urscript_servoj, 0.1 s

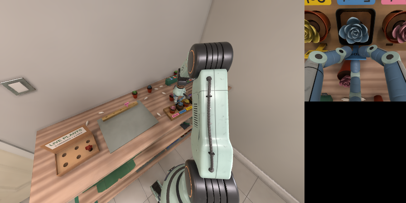R joints 37 33 94 5 45 -96, 415 -328 932, 1 -3 -100, 56 83 -2, 16, tips 0 -16 147, 13 7 146, -15 9 147. Torso joints 283. Base. Head -33 46. Camera 39 166 1535, 58 -38 -72, -55 -84 0
servoj([0.6461, 0.5818, 1.6475, 0.0862, 0.7895, -1.6739])
rq_move(226)
set_thumb([0.000, -0.016, 0.147])
set_index([0.013, 0.007, 0.146])
set_middle([-0.015, 0.009, 0.147])
set_torso([0.283])
set_base([0.000, 0.000, 0.0000])
set_head([-0.5820, 0.8068])

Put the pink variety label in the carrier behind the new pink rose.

servoj([0.6483, 0.5571, 1.6415, 0.0841, 0.8200, -1.6727])
set_thumb([0.000, -0.015, 0.147])
set_middle([-0.014, 0.008, 0.147])
set_base([0.000, 0.000, -0.0001])
